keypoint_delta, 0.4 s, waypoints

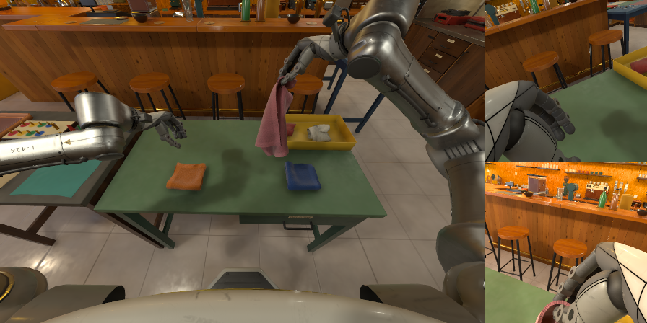R 125 211 496, -51 86 8, -7 -14 99, 0, tips 17 43 133, 25 57 135, 6 58 135, -11 54 132. L -222 389 425, 35 94 2, -8 5 -100, 30, tips 15 -28 134, 24 -73 135, 6 -74 135, -11 -74 131. Base. Head 0 50. Camera 1415, 0 77 64, 100 0 0

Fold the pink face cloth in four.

R500498500500501498500501498t501516494i498490496m500497499r500500499 L500500500500500505499500496t500500500i500500500m500500500r500500500 B500500500
